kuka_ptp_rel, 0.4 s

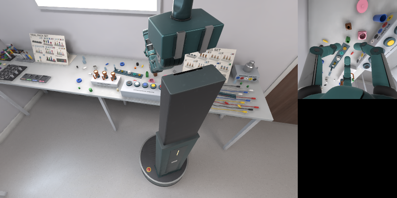R joints 4 38 84 -20 -86 -154, 614 -81 238, 0 0 -100, -81 58 0, 39, tips 0 -28 152, 24 14 153, -24 14 152. Torso joints 835. Base. Camera -415 242 986, 60 -16 -79, -30 -95 -3

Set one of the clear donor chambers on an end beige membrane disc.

PTP_REL {A1 -0.04, A2 0.34, A3 -0.97, A4 -0.04, A5 0.47, A6 0.19}
SET_base({forward -89.2, left 9.0, turn_left -11.93})
